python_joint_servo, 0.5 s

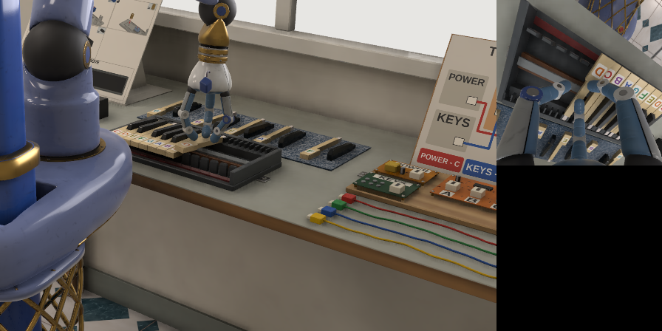R joints -15 30 -50 127 31 43 -132, 346 -161 71, -11 2 -99, 25 97 0, 30, tips 0 -23 146, 20 12 147, -20 12 147. Torso joints 516. Base. Camera -1140 -750 611, 89 29 -35, 33 -94 5
arm.servo_j([-0.257, 0.525, -0.870, 2.222, 0.534, 0.750, -2.311])
arm.gripper.move(0.030)
arm.move_thumb(0.000, -0.023, 0.146)
arm.move_index(0.020, 0.012, 0.147)
arm.move_middle(-0.020, 0.012, 0.147)
torso.move(0.516)
base.move(0.000, 0.000, 0.000)

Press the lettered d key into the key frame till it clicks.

arm.servo_j([-0.241, 0.539, -0.852, 2.223, 0.548, 0.736, -2.321])
arm.gripper.move(0.029)
arm.move_thumb(0.000, -0.023, 0.147)
arm.move_index(0.019, 0.012, 0.147)
arm.move_middle(-0.019, 0.012, 0.146)
